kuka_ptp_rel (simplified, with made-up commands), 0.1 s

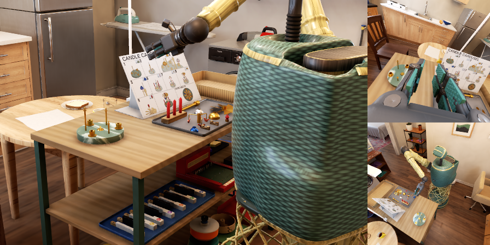R joints 142 21 61 132 55 66 114, 640 74 354, 88 15 -45, 18 -98 3, 30. Torso joints 587. Base. Camera -851 1112 708, 74 -59 -33, -62 -79 2

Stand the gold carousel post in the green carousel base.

PTP_REL {A1 -0.44, A2 3.35, A3 -1.62, A4 -0.43, A5 0.09, A6 -4.48, A7 -4.88}
